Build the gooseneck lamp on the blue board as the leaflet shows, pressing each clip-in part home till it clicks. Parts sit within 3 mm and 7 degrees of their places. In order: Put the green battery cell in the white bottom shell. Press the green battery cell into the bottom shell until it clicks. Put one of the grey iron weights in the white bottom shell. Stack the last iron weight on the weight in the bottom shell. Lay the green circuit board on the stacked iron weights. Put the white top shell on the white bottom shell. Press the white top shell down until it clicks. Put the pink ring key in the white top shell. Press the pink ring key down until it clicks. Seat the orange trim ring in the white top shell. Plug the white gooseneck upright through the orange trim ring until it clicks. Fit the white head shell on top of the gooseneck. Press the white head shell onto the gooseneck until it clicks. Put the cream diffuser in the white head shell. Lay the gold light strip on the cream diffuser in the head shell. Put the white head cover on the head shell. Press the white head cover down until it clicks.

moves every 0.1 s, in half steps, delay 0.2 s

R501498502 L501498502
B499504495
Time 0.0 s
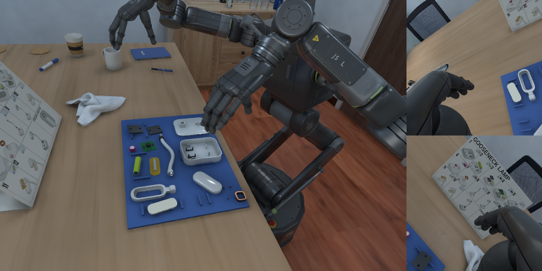C538 R457575453500600500416500446096t515488623i521606624m504606625r487607622l472604602e478571532 L523582373500600500584500554096t515512623i521394624m504394625r487393622l472396602e608569357

B498515481
B497529463
B496541446
B495549437
B495552434
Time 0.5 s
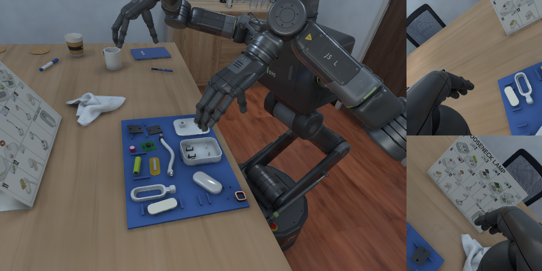C538 R459575459500600500411500454096t515488623i521606624m504606625r487607622l472604602e488571535 L518581373500600500589500546096t515512623i521394624m504394625r487393622l472396602e602570349

B496548439
B497540448
B498527464
B499513483
R501498508
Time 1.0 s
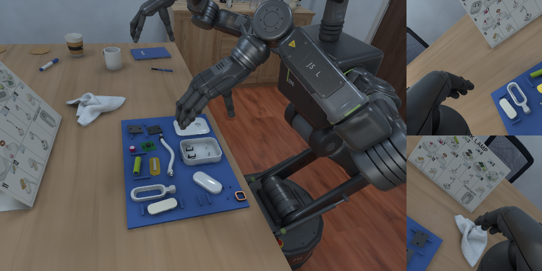C538 R469575468500600500404500473096t515488623i521606624m504606625r487607622l472604602e512571539 L510582372500600501596500528096t515512623i521394624m504394625r487393622l472396602e586569333

hold
L503496503
hold
hold
hold
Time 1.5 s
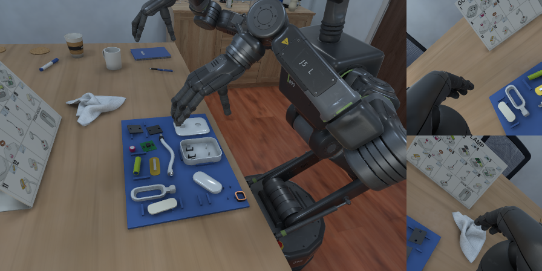C538 R469575470500600500404500473096t515488623i521606624m504606625r487607622l472604602e513571539 L509581373500600500596500527096t515512623i521394624m504394625r487393622l472396602e586569333

hold
hold
hold
Li498500500m500512501r500507501l500501501
Li496500500m500543488r500533498l502518507
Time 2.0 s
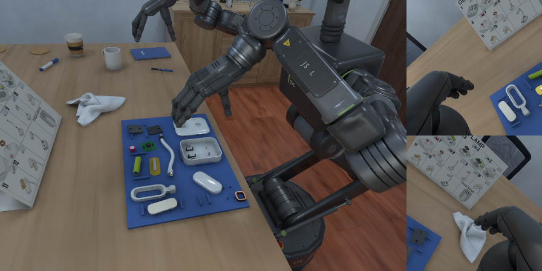C538 R469575469500600500404500473096t515488623i521606624m504606625r487607622l472604602e513571538 L509582373500600500596500527096t515512623i521394624m504394625r487393622l472396602e586569333

Li495500500m501558464r502561474l505549500
Lm502544455r502555453l507562474
Li498500500m502520465r504531452l505543454
Lm501505485r502505472
Lm500502493r500501488l501500480
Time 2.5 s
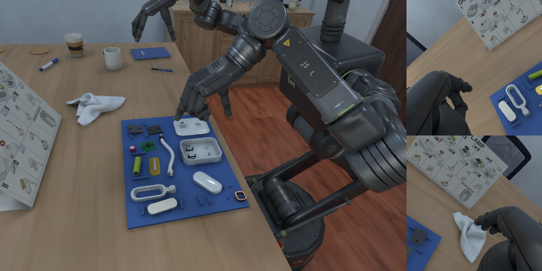C538 R469575469500600500404500473096t515488623i521606624m504606625r487607622l472604602e513571538 L509582373500600500596500527072t515512623i516396624m506455582r490459579l478461581e586569333

Lm500500496r500500495
L497504503t500495501i500505501m500500497l501500496
L487518510500502500500t500490501i500510501l500500498
L475538517500504500500t500488501i500511501r500500499
L461556525500504500500t500489500i500513496
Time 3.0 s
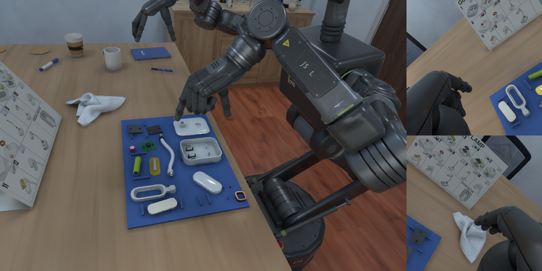C538 R469575469500600500404500473096t515488623i521606624m504606625r487607622l472604602e513571538 L509583373500600500596500527064t515507624i516400625m506456575r490460567l479461560e585570333

L449572533500506500500t500489494i500513488
L438586539500508500500t500488487i501514483
L431596542500508500500t500489484i500509487
L430598545499508503500t500496491i500503494e452540529
L429600543499508503500t500496493i500501498e451540534
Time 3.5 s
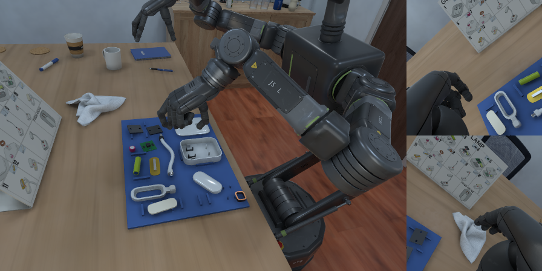C538 R469575469500600500404500473096t515488623i521606624m504606625r487607622l472604602e513571538 L495601381501600500598499522033t516487613i516422609m506457575r490460566l479461560e576578337

L431598542499508503500t500494498i500504499m500500499r500500499l500500499e451542538
L431598542501508502500t500500499i500501500r500499500l501500500e451546543
L431598542501508502500t500498499i500502500e450546547
L431596542501508502500t501501499i500498500r500500501l500500501e452546551
L437588540499508503500e456542551
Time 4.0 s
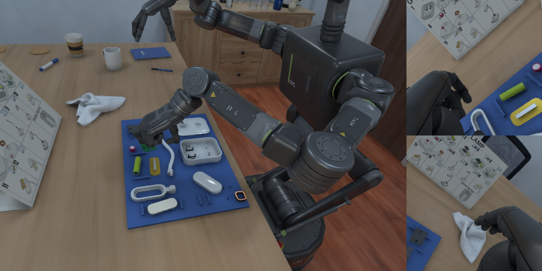C538 R469575470500600500404500473096t515488623i521606624m504606625r487607622l472604602e513571538 L478626391501600500599499515028t516483608i516425607m506456574r490460566l479461559e564588346

L445576534499506503500
L455564528499506503500
L466550521501504502500
L477538512
L488526507500502500500
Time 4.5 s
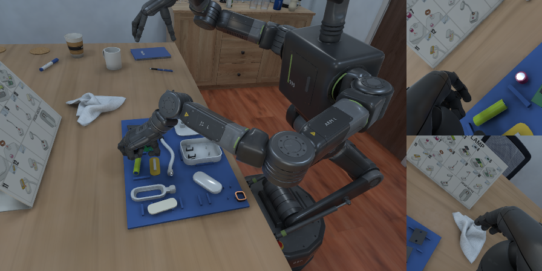C538 R469575470500600500404500473096t515488623i521606624m504606625r487607622l472604602e513571538 L465644399500600500600500509028t517483607i516423607m506457574r490460567l478461560e556596357

hold
hold
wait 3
L502496499
hold
L502494499
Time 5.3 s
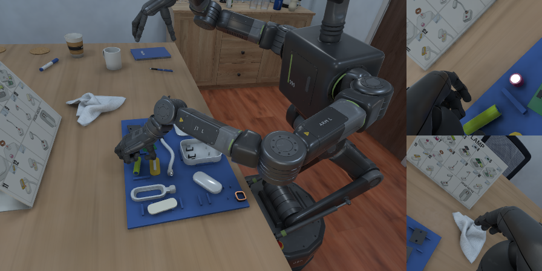C538 R469575470500600500404500473096t515488623i521606624m504606625r487607622l472604602e513571538 L463648400500600500600500508028t517483607i516423607m506457574r490460567l478461560e555598360

hold
hold
hold
L504508498t500498500i500502500
L504520498t500495500i500505500
L504528498
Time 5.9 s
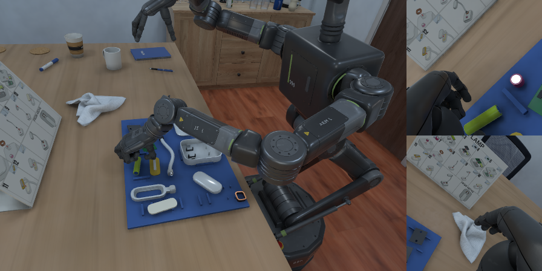C538 R469575470500600500404500473096t515488623i521606624m504606625r487607622l472604602e513571538 L463647400500600500600500508028t517483607i516424607m506457574r490460567l478461560e555598359

L502528499t500496500i500505501
L502522499i500505501
L502516499i500505500
Lt501499500i501506500
Lt501497500i501506500
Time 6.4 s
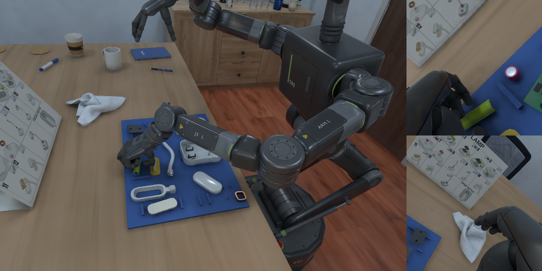C538 R469575470500600500404500473096t515488623i521606624m504606625r487607622l472604602e513571538 L463654400500600500600500508018t517477607i517432608m506457574r490460567l478461560e555602360

L503498501t501496500i501505500
Lt500496500i500506500m500500501
Lt500496500i500506500
Lt500496500i501506500
Lt500496499i501506499
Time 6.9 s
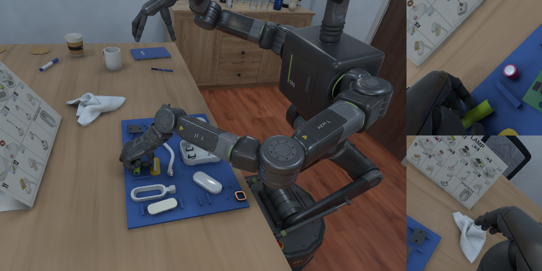C538 R469575470500600500404500473096t515488623i521606624m504606625r487607622l472604602e513571538 L463654400500600500600500508009t517472607i518440609m506457574r490460567l478461560e555602360

Lt500499499i500502498r500500499
L502494499t501496498i501505497m500500498r500500498l501500498
L502488499501498502500t501493496i502508495m500500497r500500497l501500497
L505476502t501492496i502509495m500500497r500500497
L513466505500498504500t500491496i502512494m500500497r500500497l501500497e504482490
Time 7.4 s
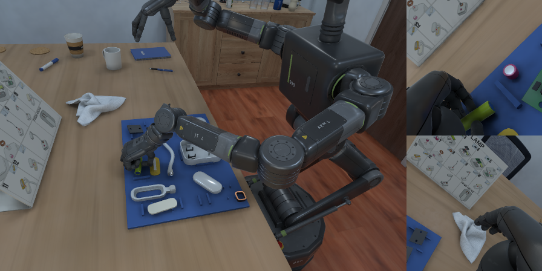C538 R469575470500600500404500473096t515488623i521606624m504606625r487607622l472604602e513571538 L463654400500600500600500509005t518469607i519442608m506457573r490460565l479461558e555602360

L540460518499496509500m500500497r500500497
L572460530497492514500m500500497r500500497l500500498
L602464546498488520500t500492495m500500497r500500497l500500498
L618468554495486524500e533514466
L624478556496484526500m500500497r500499497l500499498e524518479
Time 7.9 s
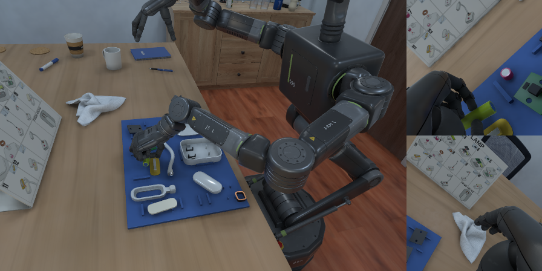C538 R469575470500600500404500473096t515488623i521606624m504606625r487607622l472604602e513571539 L475646405491600498599509514004t518469607i520442609m506457568r490460560l479461555e560600353

L619488556495486524500e513524495
L603498548496488521500m500500497l500499498e503530507
L584506540495490515500e497530514
L557516528498492510500m500499498r499499499e495528515
L533522516498496505500e498522512
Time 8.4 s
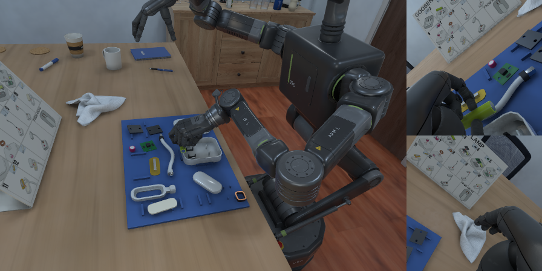C538 R469575470500600500404500473096t515488623i521606624m504606625r487607622l472604602e513571538 L500643417472596493593529524004t518468607i520442609m506457564r490459557l479459552e564606351

L513518505m500499499l500499499
Lr500499499
L502500499
hold
hold
hold
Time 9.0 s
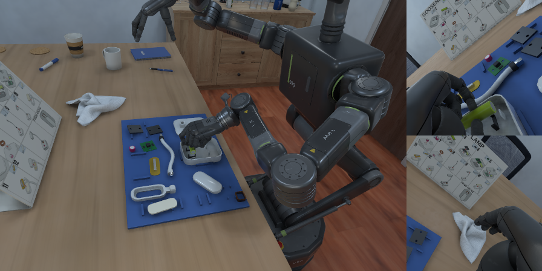C538 R469575470500600500404500473096t515488623i521606624m504606625r487607622l472604602e513571538 L504647419470595491592531525005t518468607i520442609m506455563r490458556l478458551e564609353

L500500496507494501500
L499506494515492505500
L500512496512492503500
L501516497
L500516500
L502514499
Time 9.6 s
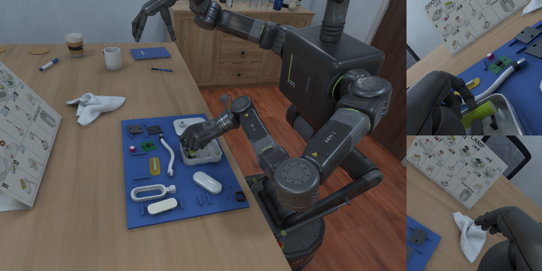C538 R469575470500600500404500473096t515488623i521606624m504606625r487607622l472604602e513571538 L504649418469595496590531531005t518468607i520442609m506455563r490458556l478458551e566611352

L503508501
hold
hold
L503502501t501496498i500507497
L504504500t500501500i500501500
Li500499500
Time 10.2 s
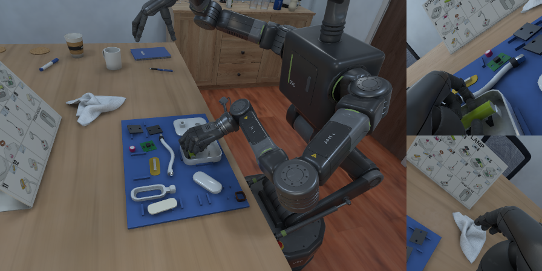C538 R469575470500600500404500473096t515488623i521606624m504606625r487607622l472604602e513571538 L504651418469595496590531531005t518468607i520441609m506455563r490458556l478458551e566613352

L504500500t500502500i500498500
L504486500t500503500i500498499
L504472500501500497500t500504500i500498499
L511470500503500481500t499506500i499492499m500501504r500500503l500501503e488472498
L517480499504500464500t499503500i498493499m500502507r500501504e485468500
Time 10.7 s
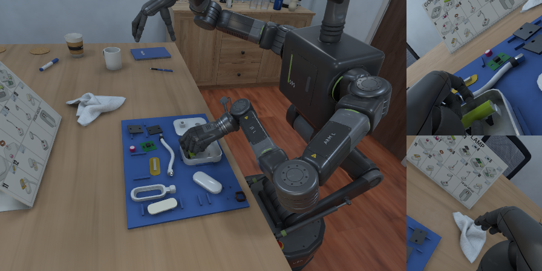C538 R469575470500600500404500473096t515488623i521606624m504606625r487607622l472604602e513571538 L504649419469595497590530531010t518472607i520438609m506455563r490458556l478458551e566612352

L522490500505500455500t499500500i498496499m500501509r500502508l501502506e484472503
L520500500505500456500e487484505
L513508501504500472500m500499504l500500503
L507514501r500500502l500500502
L504516500m500500502r500500502
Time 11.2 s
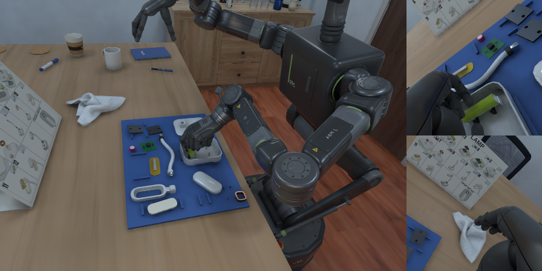C538 R469575470500600500404500473096t515488623i521606624m504606625r487607622l472604602e513571538 L509648419499600500595501532014t517474607i518432608m506457572r490460564l479460557e563607353

L504518500
L502524499l500500501
L502526499i499498503
L503524501
Li498496505
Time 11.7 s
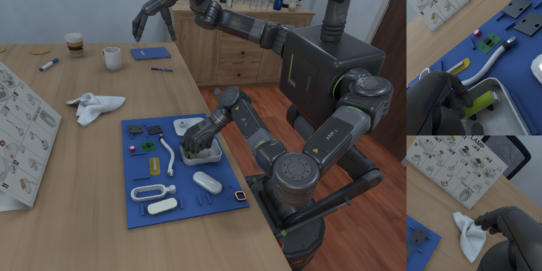C538 R470575470500600500404500473096t515488623i521606624m504606625r487607622l472604602e513571538 L509650418498600500595501532013t517473607i518435604m506457574r490460566l478460559e564608353

Li498495506
Li498494506
Li498494507
Li498493507
Li498492507
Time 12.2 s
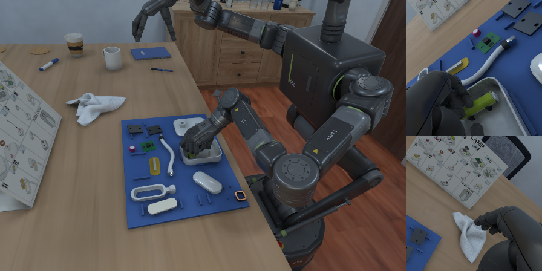C538 R470575470500600500404500473096t515488623i521606624m504606625r487607622l472604602e513571538 L509650419498600501595502532012t517473607i518435605m506457574r490460566l478460559e564609353

L506510499t500506500i497485506
L506500499t498511500i496477505
L502484499t498513503i495471507
L496470500498500496500i495472506
L481458510499498498500i499495502
L460462528500494500500t500501501i501506499e459476537
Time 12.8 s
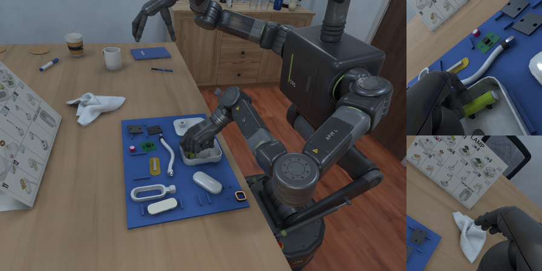C538 R469575470500600500404500473096t515488623i521606624m504606625r487607622l472604602e513571538 L509649419500600500595500532036t515485608i514412612m506457574r490460566l478460559e563608353

L433476548500490500500i502512498
L414490563500488500500i501508498
L404502571500488500500i501505499
L402508576501490502500
L408512576499490503500e452492607
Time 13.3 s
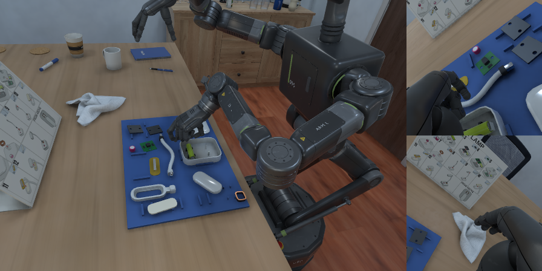C538 R469575470500600500404500473096t515488623i521606624m504606625r487607622l472604602e513571538 L495643428501600500593499538035t515487610i515418611m506457574r490460566l478460559e551604369

L417512570499492503500e461488603
L428510561499492503500e470480593
L441508551501494502500e477472579
L457508538502494504500e485478563
L472510525
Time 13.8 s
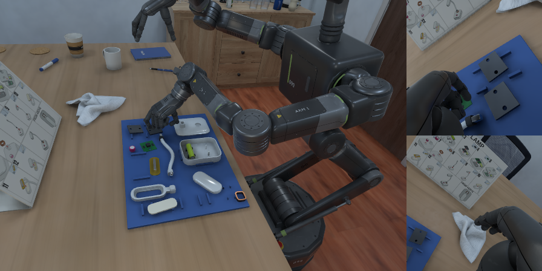C538 R469575470500600500404500473096t515488623i521606624m504606625r487607622l472604602e513571538 L474646445501600499589499545034t515487610i515419611m506457574r490460566l478460559e542600393

L486510513
L495506504
hold
L502498499
hold
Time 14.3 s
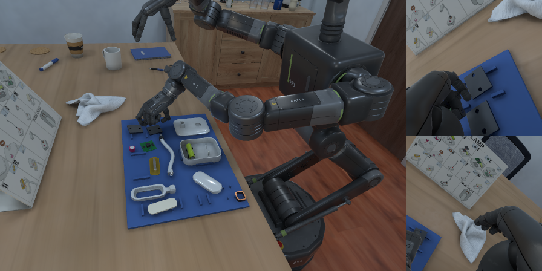C538 R469575470500600500404500473096t515488623i521606624m504606625r487607622l472604602e513571538 L469649450500600500589500546034t515487610i515419611m506457574r490460566l478460559e541599399

L502500499
L501508497
L503518497
L503526497
L503526497
L501518497
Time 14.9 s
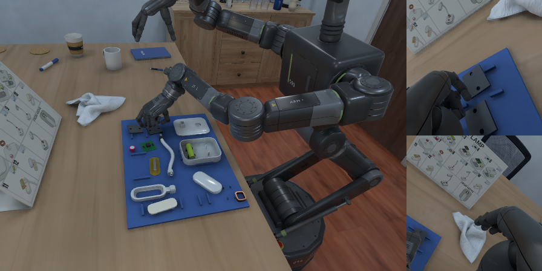C538 R469575470500600500404500473096t515488623i521606624m504606625r487607622l472604602e513571538 L469652450500600500589500546034t515487610i515419611m506457574r490460566l478460559e541601399

L502510499
hold
hold
L502502499t501497497i501503497
L502504499t501495497i501505497
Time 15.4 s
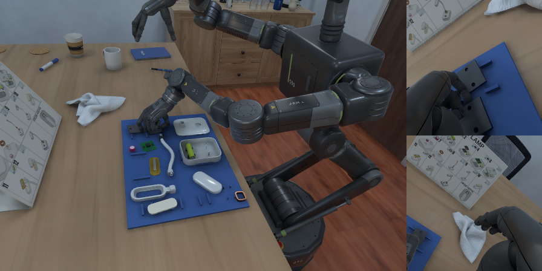C538 R469575470500600500404500473096t515488623i521606624m504606625r487607622l472604602e513571538 L469655450500600500589500546034t515487610i515419611m506457574r490460566l478460559e541603399

L502504499t501496497
Lt501497499i500504499
Lt500497500i500503499m500500499r500500499
Lm500500497r500499498l501500498
Lt500495499i501505499r500500497
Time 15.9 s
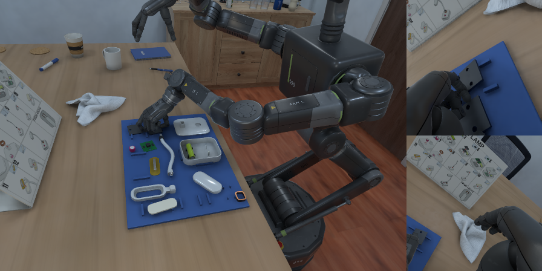C538 R469575470500600500404500473096t515488623i521606624m504606625r487607622l472604602e513571538 L469655450499600500589500546028t516483607i516423608m506457574r490460566l478460559e542603399

Lm500500497r500500497l501500498
L502496499r500500498l500500498
L502490499
L504478498500504500500
L508466494500510500500
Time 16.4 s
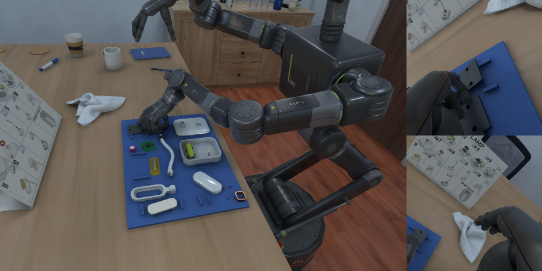C538 R469575470500600500404500473096t515488623i521606624m504606625r487607622l472604602e513571538 L469655450500600500589500546028t516483607i516424608m506457570r490460562l479460556e542603399

L521460487500528500500t500494498i500506498m500500498r500499499e502482447
L538462477503546501500e510484415
L557466469503564501500t500493498i501508497r500499498l500499499e525490385
L569470462504576500500t500493498m500499498l500499498e538494375
L579478460504582498500e549496375
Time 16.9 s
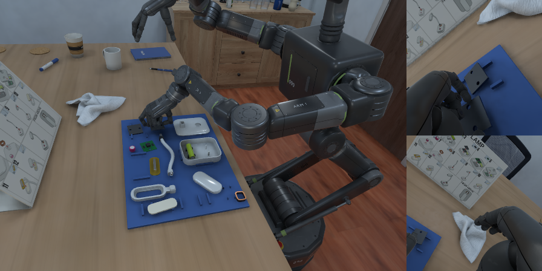C538 R469575470500600500404500473096t515488623i521606624m504606625r487607622l472604602e513571538 L475647446499600501598500520027t516482607i516423608m506457569r490459561l479460556e543600384

L583482456504584498500t500491498i502510497r500500498e558494380
L586484457506586498500e564492390
L589486454506586498500t500490497i502512496m500500498r500499498l500500499e567490402
L591490453506586498500
L591494453503584497500t500488497i501513496m500500498r499499498l500499498
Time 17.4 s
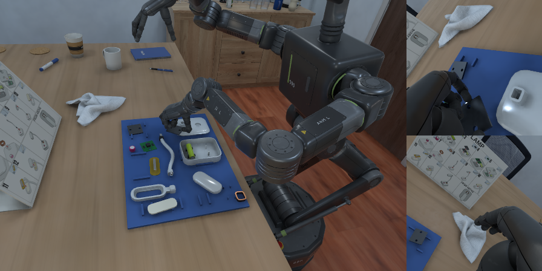C538 R469575470500600500404500473096t515488623i521606624m504606625r487607622l472604602e513571539 L494644436502600503588500453028t516482607i517423608m506456567r490458559l478459554e557598356

L587498454503580497500
L582502457503574497500
L573506462503564497500t500487496i502514495m500499498r500499499
L561510470503554497500
L543518479501536497500
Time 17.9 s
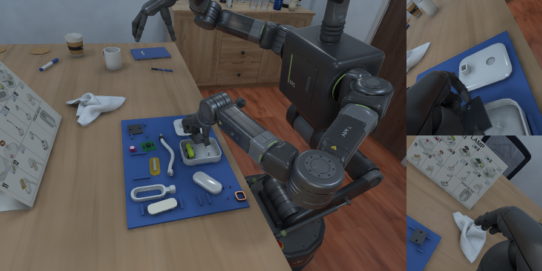C538 R469575470500600500404500473096t515488623i521606624m504606625r487607622l472604602e513571538 L514644426505600503543500410028t516482607i516423608m506455564r490457557l478458552e571598343

L525522487501520497500
L511516495499510498500
hold
hold
hold
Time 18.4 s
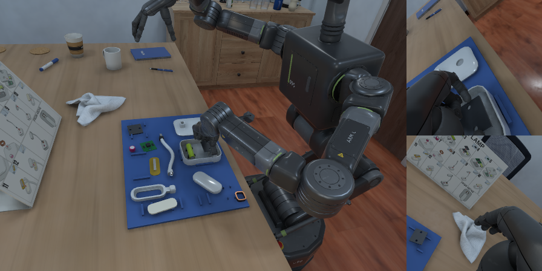C538 R469575470500600500404500473096t515488623i521606624m504606625r487607622l472604602e513571538 L520648423507600502526500403028t516482607i516423608m506455563r490457557l478458552e573601342

L497498499
L496502500502502499500
L496506500
L498510501
L501508502
L503506501
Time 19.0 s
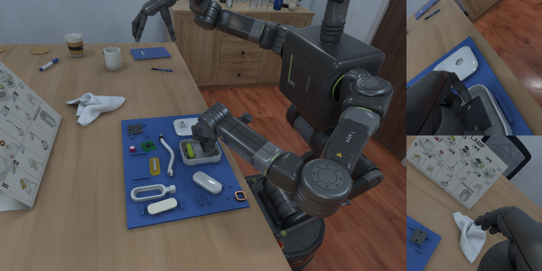C538 R469575470500600500404500473096t515488623i521606624m504606625r487607622l472604602e513571538 L519649423508600503525501403028t516482607i516423608m506455563r490457557l478458552e573602342

hold
hold
hold
hold
Rm500499500
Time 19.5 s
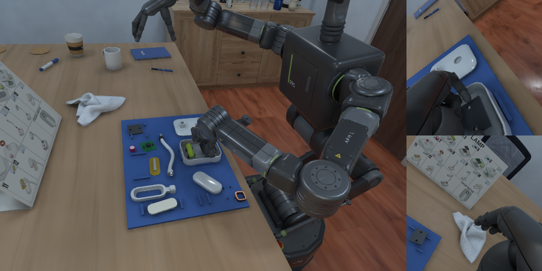C538 R469575470500600500404500473096t515488623i521606624m504606625r487607622l472604602e513571538 L519650423508600503525501403028t516482607i516423608m506455563r490457557l478458552e573602342

Ri498500500m500485500r500492501l500499501
Ri496500500m500453485r500462496l502480507
Ri495500500m501445465r502437471l505448498
Rm502458453r502447450l507438471
Ri498500500m502482464r502474451l505459452
Rr501495473l502486462
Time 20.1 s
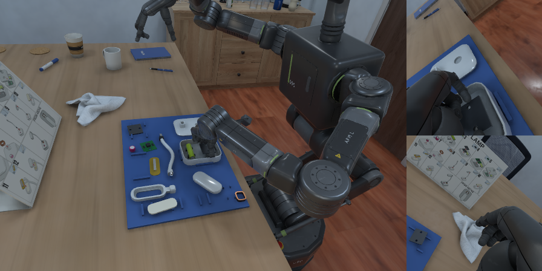C538 R469575470500600500404500473076t515488623i517605624m505553601r488553606l475566607e513571538 L519650423508600503525501403028t516482607i516423608m506455563r490457557l478458552e573602342

Rl500500482
hold
R500508496t500505501i500495501r500501498 L503500501t500493498i501507498
R496526491499498503500t500511501i500489501 Lt499500500i500501500
R490552482500496504500t500512501i500489501 L503502501t500501500i500499500
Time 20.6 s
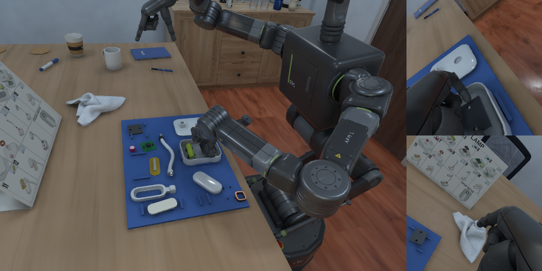C538 R469575470500600500404500473071t515488623i516605624m506543575r490540567l478538561e513571538 L519650423508600503525501403028t516482607i516423608m506455563r490457557l478458552e573602342

R484576477501494506500t500511499i499488496 Lt500502501i500498500
R480596467499492509500t500511493i500487487 Lt500503502i499497502
R475612461498492512500t500512486i500492491 Lt499504503i499496503
R475622456498492512500t500504494i500496493 L501490497t499505503i499497503
R475626456498490510500t500502494i500498496 L499472494t499505503
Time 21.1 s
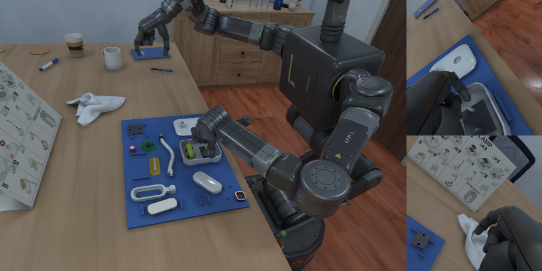C538 R465592464495600500405495469041t515507621i515583617m506543575r490541566l478539560e512582539 L520651423508600503525500403031t516484609i515421609m506455563r490457557l478458552e573603342

R474626454498490512500t500502498i500497498l501501499 L494458475501500502500m500500501
R473626457498490512500t500508497i501494499m500500498r500500498l501501498 L486454447t500500499m500501505r500501502l501502503e517472480
R474622459498492512500t500502499i500499499m500500499r500499500l500500499 L479458415499500503500i500501500m500500506r500503504l500501503
R475614461496492510500t500499498i500502499 L474460394500500504500m500500506r500504505l501503504
R479602466498492510500m500500501r500500501l500500501 L471462380498500505500m500500505r500501506l501501504
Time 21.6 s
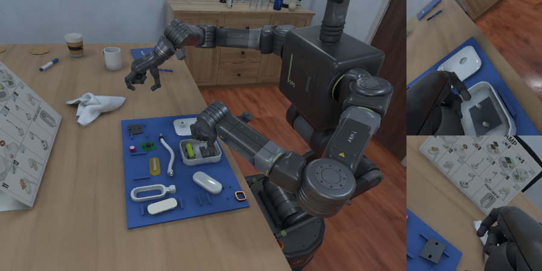C538 R458623453487599498409487462031t515515612i516578612m506543574r490541565l479539559e513597536 L518644416507600502525501403037t515488611i515418612m506455566r490458558l478460553e576598339

R481584471497494508500 L468464374m500501504r500500504l501501504
R486564478499496507500 L467466375497500503500m500501504r500499503
R492548486498496505500e506532484 L467468375498500505500r500500502e513480490
R497528493 L470472382l500500501e506478493
R497512499 L472474388497500503500r500500501
